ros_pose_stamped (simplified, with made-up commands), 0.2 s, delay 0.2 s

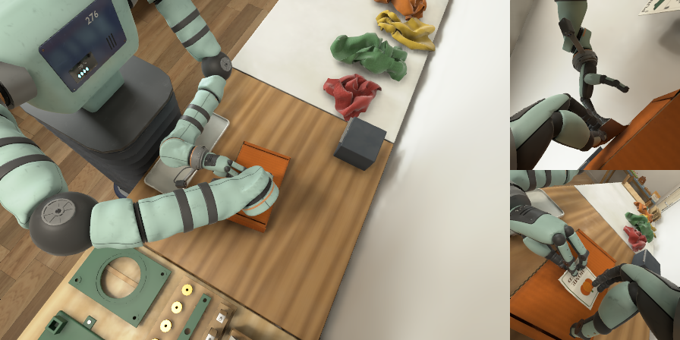R 542 -54 115, -1 -23 -97, 4 97 -23, 61, tips 13 2 105, 18 76 106, 4 76 105. L 492 -26 97, 83 17 -53, -52 -11 -85, 0, tips 13 -33 104, 18 -41 105, 4 -44 105. Base. Camera 608 -256 780, -14 36 -92, 87 48 6
right_pose: {position: {x: 0.5423, y: -0.0545, z: 0.1150}, orientation: {x: -0.021, y: -0.993, z: 0.118, w: 0.005}}
right_gripper: {position: 0.0614}
right_thumb: {thumb_x: 0.0127, thumb_y: 0.0024, thumb_z: 0.1050}
right_index: {index_x: 0.0177, index_y: 0.0764, index_z: 0.1055}
right_middle: {middle_x: 0.0035, middle_y: 0.0764, middle_z: 0.1053}
left_pose: {position: {x: 0.4919, y: -0.0258, z: 0.0971}, orientation: {x: -0.679, y: 0.553, z: -0.307, w: 0.374}}
left_gripper: {position: 0.0000}
left_thumb: {thumb_x: 0.0129, thumb_y: -0.0333, thumb_z: 0.1040}
left_index: {index_x: 0.0180, index_y: -0.0406, index_z: 0.1050}
left_middle: {middle_x: 0.0041, middle_y: -0.0442, middle_z: 0.1053}
base: {forward: 0.0000, left: 0.0000, turn_left: 0.000}

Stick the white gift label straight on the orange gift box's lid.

right_pose: {position: {x: 0.5416, y: -0.0538, z: 0.1139}, orientation: {x: -0.021, y: -0.993, z: 0.117, w: 0.004}}
right_gripper: {position: 0.0616}
right_thumb: {thumb_x: 0.0129, thumb_y: 0.0028, thumb_z: 0.1047}
right_index: {index_x: 0.0177, index_y: 0.0765, index_z: 0.1055}
right_middle: {middle_x: 0.0035, middle_y: 0.0758, middle_z: 0.1053}
left_pose: {position: {x: 0.4921, y: -0.0291, z: 0.0970}, orientation: {x: -0.692, y: 0.536, z: -0.297, w: 0.381}}
left_thumb: {thumb_x: 0.0157, thumb_y: -0.0447, thumb_z: 0.0998}
left_index: {index_x: 0.0170, index_y: -0.0317, index_z: 0.1009}
left_middle: {middle_x: 0.0041, middle_y: -0.0418, middle_z: 0.1043}
base: {forward: 0.0000, left: -0.0001, turn_left: 0.000}
